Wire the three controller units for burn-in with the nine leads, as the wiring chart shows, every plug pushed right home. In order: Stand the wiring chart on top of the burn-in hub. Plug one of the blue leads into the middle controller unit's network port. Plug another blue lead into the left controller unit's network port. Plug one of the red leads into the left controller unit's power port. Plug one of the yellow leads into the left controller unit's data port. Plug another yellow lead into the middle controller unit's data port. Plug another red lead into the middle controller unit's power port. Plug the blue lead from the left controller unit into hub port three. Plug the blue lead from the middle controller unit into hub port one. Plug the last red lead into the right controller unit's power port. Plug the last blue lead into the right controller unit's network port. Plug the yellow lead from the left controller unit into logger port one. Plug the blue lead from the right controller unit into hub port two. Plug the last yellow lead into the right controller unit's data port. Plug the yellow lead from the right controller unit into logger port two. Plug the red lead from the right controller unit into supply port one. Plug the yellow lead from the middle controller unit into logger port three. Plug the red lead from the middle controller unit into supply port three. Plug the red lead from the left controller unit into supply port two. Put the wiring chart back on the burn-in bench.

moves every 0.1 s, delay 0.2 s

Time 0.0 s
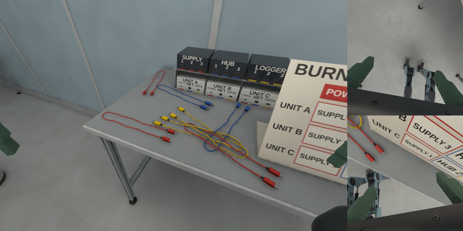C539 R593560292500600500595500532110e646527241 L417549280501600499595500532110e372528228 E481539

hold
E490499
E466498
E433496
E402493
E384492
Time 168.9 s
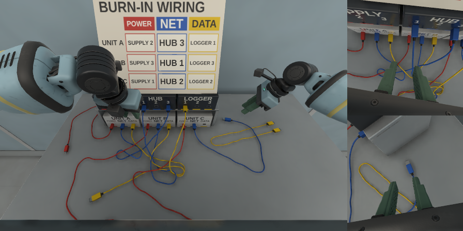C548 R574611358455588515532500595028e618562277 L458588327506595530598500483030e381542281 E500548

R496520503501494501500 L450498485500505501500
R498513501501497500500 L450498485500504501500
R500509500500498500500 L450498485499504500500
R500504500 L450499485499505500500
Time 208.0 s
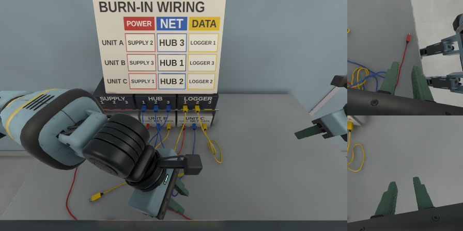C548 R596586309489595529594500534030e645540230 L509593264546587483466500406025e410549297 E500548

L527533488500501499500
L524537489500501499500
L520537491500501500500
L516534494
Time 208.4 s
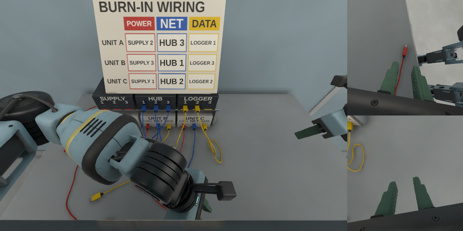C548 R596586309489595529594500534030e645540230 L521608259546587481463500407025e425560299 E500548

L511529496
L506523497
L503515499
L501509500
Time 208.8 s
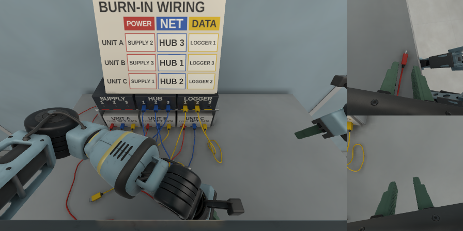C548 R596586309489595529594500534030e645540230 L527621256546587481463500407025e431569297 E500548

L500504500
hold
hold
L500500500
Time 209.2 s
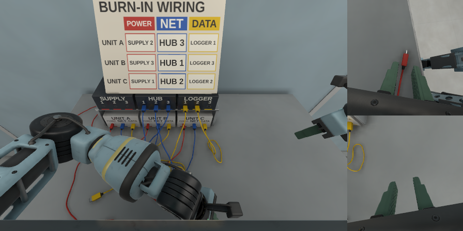C548 R596586309489595529594500534030e645540230 L527623256546587481463500407025e431570296 E500548

L500501500
L502504499
L503507499
L505512498500499500500
L507516497e507509497
L508516497e508508497
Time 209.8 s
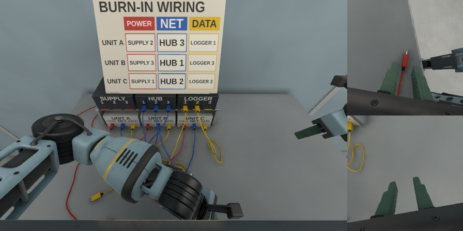C548 R596586309489595529594500534030e645540230 L528625256546587482463500407025e432573295 E500548

L507514498500499500500e507508497
L505510498
L503506499
hold
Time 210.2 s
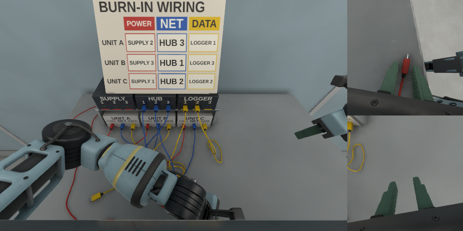C548 R596586309489595529594500534030e645540230 L531632255546587482465499406025e435576294 E500548

hold
L501503500500500500475
hold
hold
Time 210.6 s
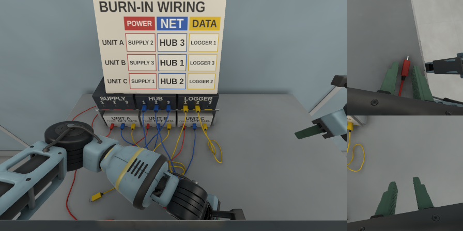C548 R596586309489595529594500534030e645540230 L531632255546587482465499407025e435576294 E500548

hold
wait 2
L501499500
L501495500
L501487500
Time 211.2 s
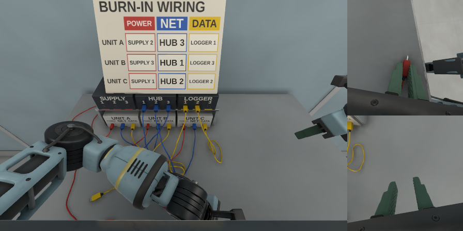C548 R596586309489595529594500534030e645540230 L531632255546587482465499406011e435576294 E500548

L499480500
L495475502
L490471505
L484469509
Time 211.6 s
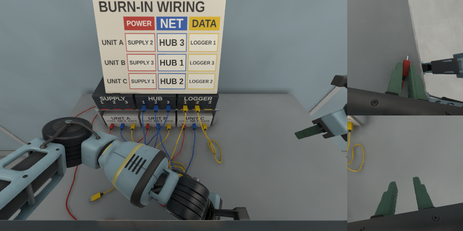C548 R596586309489595529594500534030e645540230 L531624255547587482465500406011e435572296 E500548

L479468512
L476468514500499500500
L473469515
L470473515500498500500e464476498
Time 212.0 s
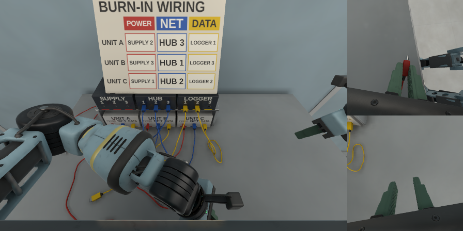C548 R596586309489595529594500534030e645540230 L522610260547587483465500406011e425562298 E500548

L467478515500497500500e460479494
L464484515500497500500e456484489
L462488515499496500500
L461491515500496501500
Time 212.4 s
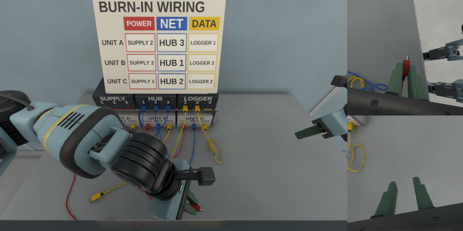C548 R596586309489595529594500534030e645540230 L507600267548586485469500405011e407553295 E500548

L460492515500495501500
L459492515500494500500
L459492515500493500500
L460492515500492500500
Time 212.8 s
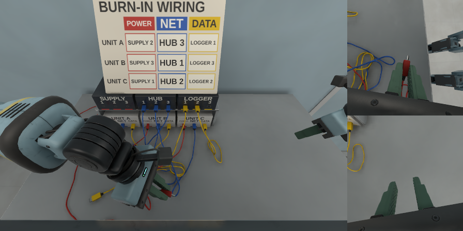C548 R596586309489595529594500534030e645540230 L489596273549587488477500403011e386549284 E500548

L460492515500491500500
L460492515500490500500
L460492515500489501500e469489459
L461491515500488501500
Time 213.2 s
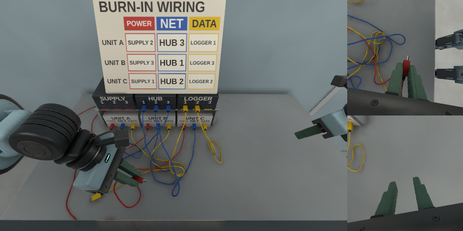C548 R596586309489595529594500534030e645540230 L471592280550586495490500400011e368546267 E500548

L463489516499487500500
L468484518499486500500
L473479520500484500500
L479476524500483500500
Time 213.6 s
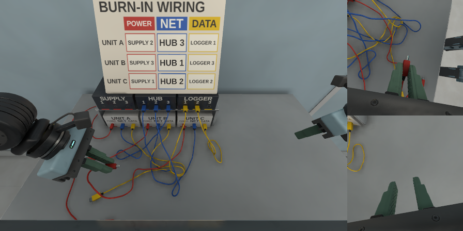C548 R596586309489595529594500534030e645540230 L454585288550587506514500401011e359542250 E500548

L484477528500481500500
L484483534500479500500
L483489539501478500500
L482495541500477500500
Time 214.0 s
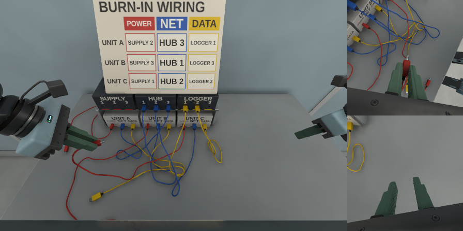C548 R596586309489595529594500534030e645540230 L446577300546587519539499408011e358540247 E500548

L482500542500475500500e504497510
L483506540501474501500e505498512
L484511536501473501500e505501512
L487519530501473500500e506504512
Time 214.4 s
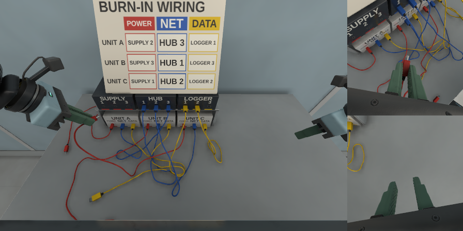C548 R596586309489595529594500534030e645540230 L438577317536587534570500429011e359539251 E500548

L489525525501473500500
L491529522500473500500
L492531520500474500500
L493527519501476500500
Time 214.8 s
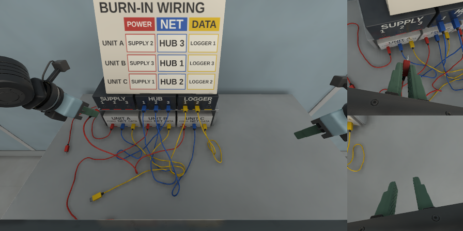C548 R596587309489595529594500534030e645540231 L433588330518587546593500463011e362542257 E500548

L494523518500479500500
R500500500 L496518517500485500500
L498513515500490500500e509502514
L500507511500494500500
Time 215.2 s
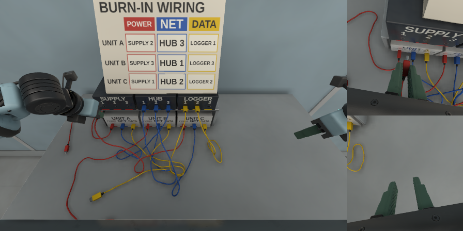C548 R596587309489595529594500534030e645540231 L430598338503587550600500493011e367547265 E500548

L500503507500497500500
hold
hold
hold
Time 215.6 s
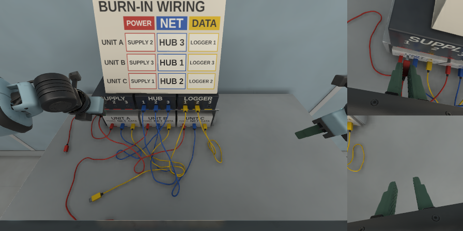C548 R596586309489595529594500534030e645540230 L430600341500587550600500500011e369546267 E500548

L499500501
L497500503
L496500506499499500500
L496499508
L498499509
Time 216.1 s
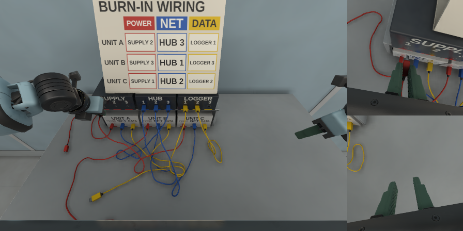C548 R596586309489595529594500534030e645540230 L429600342500587549600500500011e369546268 E500548

L499500509
L500500509
L500499509
L500499510
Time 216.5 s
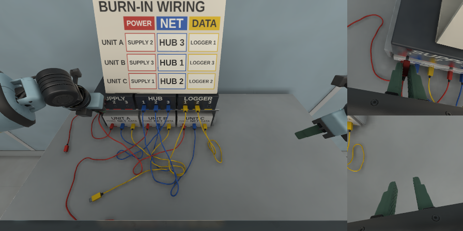C548 R596586309489595529594500534030e645540230 L428600346500588548600500501011e371546270 E500548

L500499512
L500500512
L500499510
hold
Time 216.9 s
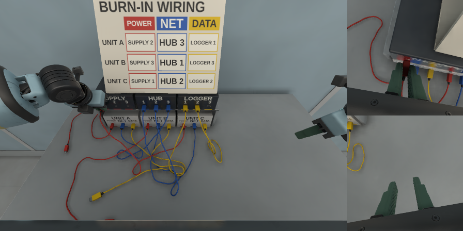C548 R596586309489595530594500534030e645540231 L428600348500588547600500500011e372547271 E500548

hold
L499499507
L499499504
L500499503
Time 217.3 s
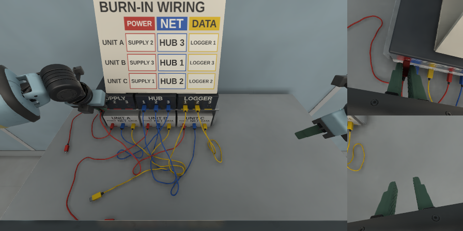C548 R596586309489595530594500534030e645540231 L428600348500588547600500500011e372547271 E500548

L500499503502500500514
hold
hold
hold
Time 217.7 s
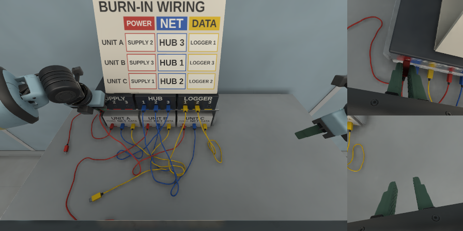C548 R596586309489595529594500534030e645540230 L428600348500587549600500500025e371547270 E500548

L500500500
hold
hold
R494500499500498500500 L500497498
